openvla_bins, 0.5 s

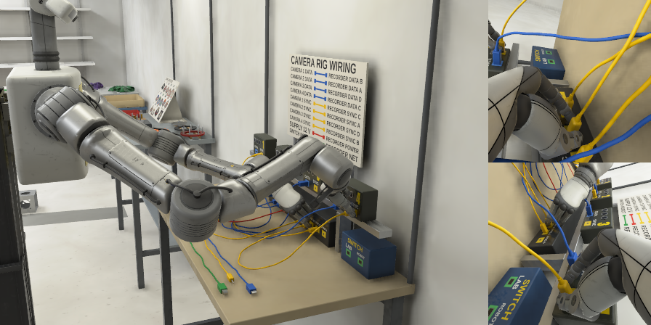R 279 130 1343, 60 67 44, -33 -29 90, 7, tips 16 35 134, 18 67 136, 7 49 68, -11 47 61. L 198 194 1593, 62 68 39, -35 -21 91, 7, tips 16 -35 133, 17 -66 135, 7 -49 68, -11 -47 60. Base. Camera 652, 0 -96 -27

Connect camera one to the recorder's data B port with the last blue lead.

122 126 126 128 133 130 26 129 128 128 127 127 128 128 127 133 128 126 133 121 122 124 128 124 127 24 128 128 128 128 128 128 128 129 134 128 130 135 128 128 128
